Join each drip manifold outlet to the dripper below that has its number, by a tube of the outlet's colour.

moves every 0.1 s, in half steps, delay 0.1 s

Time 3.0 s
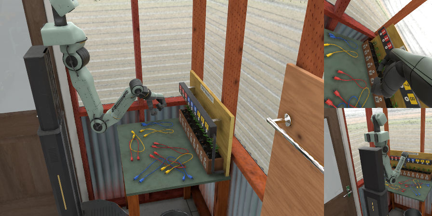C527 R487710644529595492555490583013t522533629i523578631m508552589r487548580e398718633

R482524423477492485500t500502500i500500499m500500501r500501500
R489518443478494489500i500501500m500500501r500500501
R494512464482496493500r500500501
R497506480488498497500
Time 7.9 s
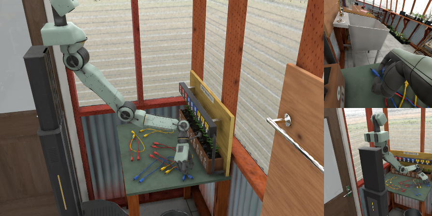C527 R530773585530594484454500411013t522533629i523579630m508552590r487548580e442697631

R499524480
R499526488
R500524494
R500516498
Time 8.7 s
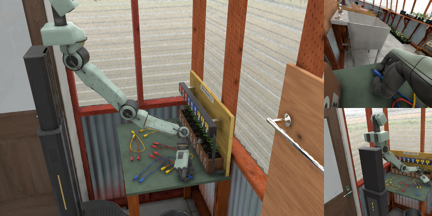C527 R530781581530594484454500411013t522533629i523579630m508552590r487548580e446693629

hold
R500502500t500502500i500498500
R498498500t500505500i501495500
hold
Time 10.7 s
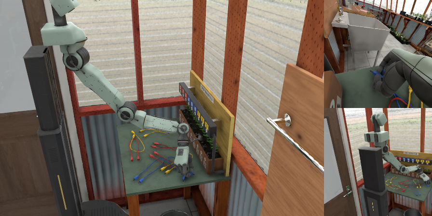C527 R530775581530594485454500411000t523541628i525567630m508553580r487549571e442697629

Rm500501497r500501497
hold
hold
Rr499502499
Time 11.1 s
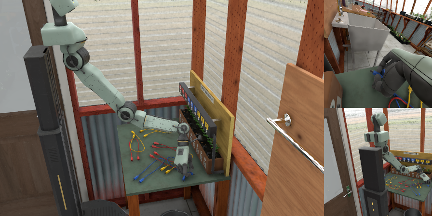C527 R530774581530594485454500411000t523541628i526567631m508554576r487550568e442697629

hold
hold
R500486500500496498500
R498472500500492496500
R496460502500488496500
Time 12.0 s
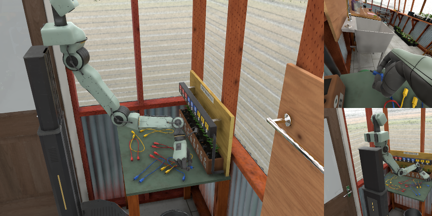C527 R528762583536593492467504406000t522541628i525567630m508554576r486552567e427707631

R468454533504478494500t503518490i504483489
R464448536506476494500t503520488i504481487
R460444538506472494500t503521487i504480486
R458440540508470492500t503521488
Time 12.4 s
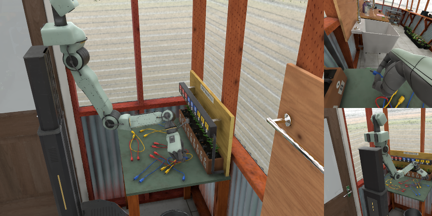C527 R522752590541591500481509402000t523541628i525567630m508554576r486552567e416712632

R458434542508468492500
R460424538508466490500
R460414532509464488500
R465408526509464486500
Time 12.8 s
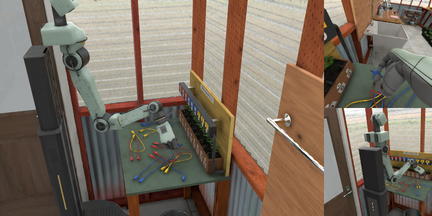C527 R512734600545587518510515402000t523542628i525567630m508554576r486552567e401717633

R471404521509464484500
R473402517507464484500
R475400515507466484500
R475398515507468482500
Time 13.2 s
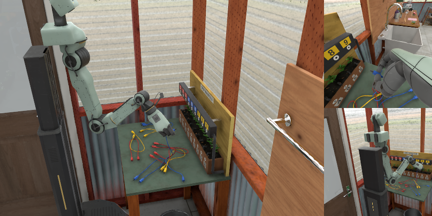C527 R505713605548581534537517409000t523542628i525567630m508554576r486552567e399717631

R475398513505468480500
R475400513505468480500
R475400511507468480500
R476400509509468480500
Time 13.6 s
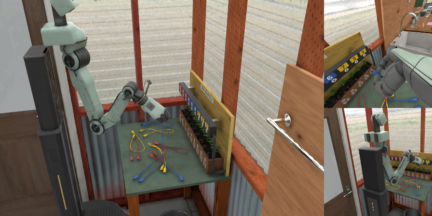C527 R499690609549572549560512421000t523542628i525567630m508554576r486552567e403716625

R476400507509468480500
R474398505507468478500
R470398501507468478500
R468398498507470478500
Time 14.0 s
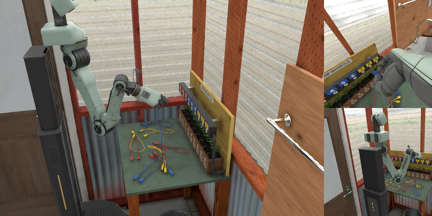C527 R494670612547563562576506436000t523542628i525567630m508554576r486552567e409712616

R468400498507474478500
R470400497509476480500
R470398497509476480500
R472404499509478480500
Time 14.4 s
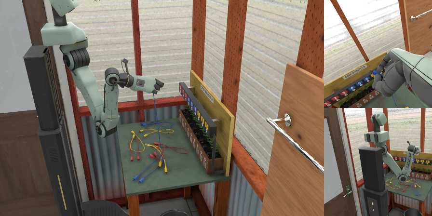C527 R486645612542552574589493454000t523542628i525567630m508554576r486552567e417703596

R474416499509480482500
R478432499507484486500
R484450497504488490500
R492468500504490494500t503519489i503482487
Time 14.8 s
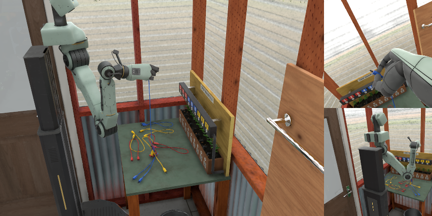C527 R480629612538544581592485465000t523542628i525567630m508554576r486552567e419697588

R496484500t502515492i502485491m500501498r500500499
R498492500502498498500t502511494i502489493r500501498
Rt501508496i500491495r500500499
hold
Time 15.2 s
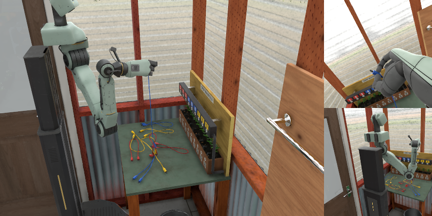C527 R479625612536542584593483469000t523541628i527567631m508554574r486553566e420694585

Rt502509496m500500501r500500501
hold
hold
hold
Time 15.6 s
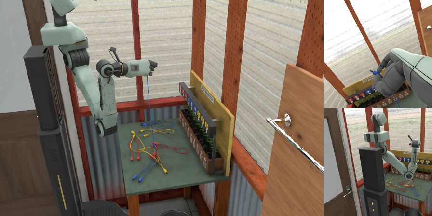C527 R479625612536541584593483469001t523541628i525567631m508555575r486553567e420694585

hold
hold
hold
hold
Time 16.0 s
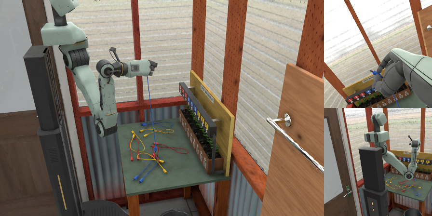C527 R479625612536541584593483469001t523541628i525567631m508555575r486553567e420694585

hold
hold
hold
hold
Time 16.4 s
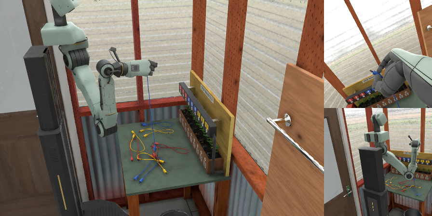C527 R479625612536541584593483469001t523541628i525567631m508555575r486553567e420694585

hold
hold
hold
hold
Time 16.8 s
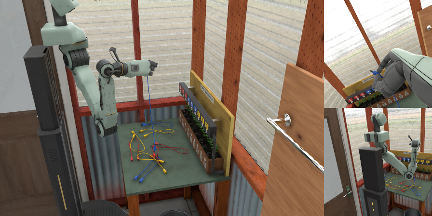C527 R479625612536541584593483469001t523541628i525567631m508555575r486553567e420694585

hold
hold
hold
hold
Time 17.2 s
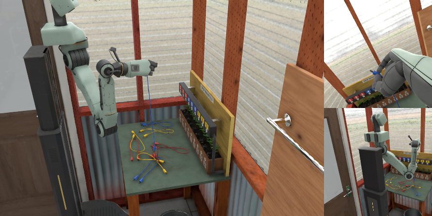C527 R479625612536541584593483469001t523541628i525567631m508555575r486553567e420694585

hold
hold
R505506486498504502500
R507514470494510504500
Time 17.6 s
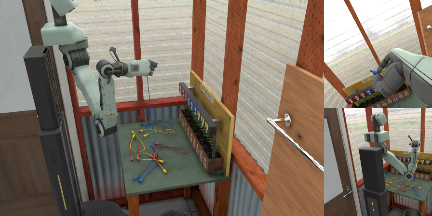C527 R479625611536542583593483468001t523541628i525567631m508555575r486553567e419694585

R512522451492518504500
R517530439490522506500
R519550433488524509500t501510495i502491494r500499500
R525570435485528511500t501513493i502488492
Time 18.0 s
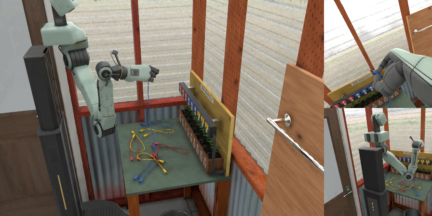C527 R483631600545549575589484457001t523541628i525567631m508555575r486553567e417695584

R528586451487526513500t502515492i503486491
R529596469489524516500t502517491i503484490
R537600486489522516500t502519489i504483488
R546598496489520516500t503521488i504480486
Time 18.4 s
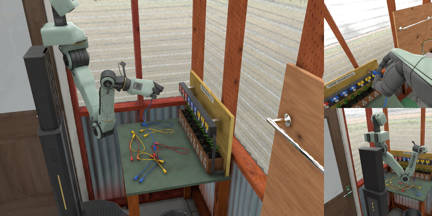C527 R490654589552561560580489441000t523541628i526567631m508555575r486552567e413704596

R560590505491520516500
R572582509491520514500t503521488
R581576514489520512500
R585574516490520510500
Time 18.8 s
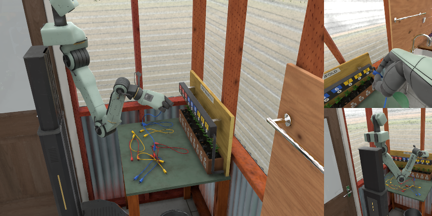C527 R503671589553569550573493432000t523541628i525567631m508555575r486552567e413709607

R579576520490520510500
R571582521489520512500
R557590525489520512500
R543598528489522512500
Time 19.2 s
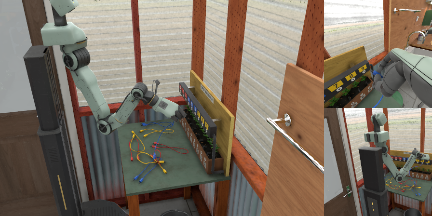C527 R520689593552577537563494423000t523541628i525567631m508555575r486552567e415711618

R527604531489522514500
R515606531489522514500
R511606531489520514500
R509608528487520513500
